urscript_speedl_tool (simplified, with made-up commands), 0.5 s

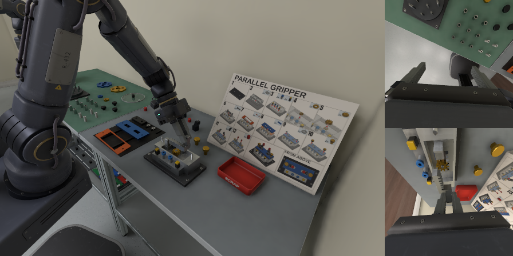R -9 374 533, 44 82 -35, 63 0 78, 13. L -690 263 904, 0 100 0, 94 0 -35, 110. Base. Camera 494, 2 53 85, 100 -4 0

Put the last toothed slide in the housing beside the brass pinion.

right: speedl(in_tool([0.013, -0.014, 0.029, 0.01, 0.01, 0.04]), a=5)
right: rq_move(254)
left: speedl(in_tool([0.001, 0.000, 0.000, 0.00, 0.00, 0.00]), a=5)
left: rq_move(0)
set_base([0.000, 0.000, 0.000])
